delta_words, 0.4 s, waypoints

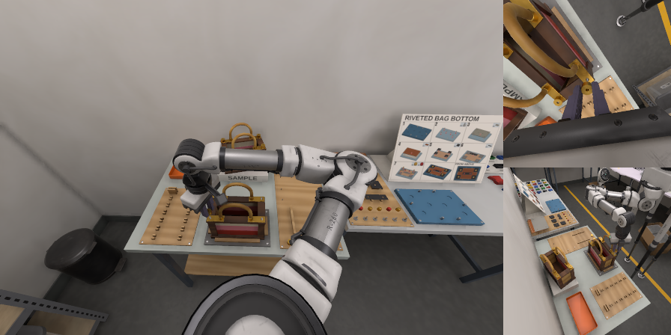R -139 486 305, 0 100 0, -45 0 -90, 18. Base. Camera 665, 0 70 72, 100 0 0

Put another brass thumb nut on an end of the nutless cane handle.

R down 11 close 18 B500500500
